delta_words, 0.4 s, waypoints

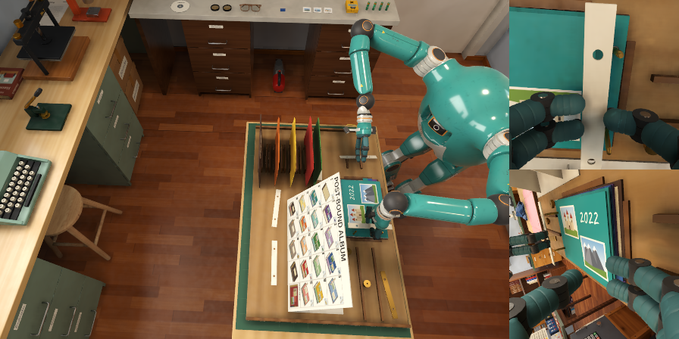R 447 1107 653, -4 51 -86, 9 86 50, 20, tips 0 -19 145, 12 18 146, -12 18 146. L 439 1133 371, 0 100 0, -4 0 -100, 14, tips 0 16 130, 12 -15 131, -12 -15 131. Base. Camera 2002, 0 88 48, 100 0 0

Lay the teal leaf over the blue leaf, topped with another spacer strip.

R right 0 close 1t500500500i500500500m500499500 L left 1 down 3 near 5 tipaway 0 close 14t500497498i500503499m500503499 B500500500
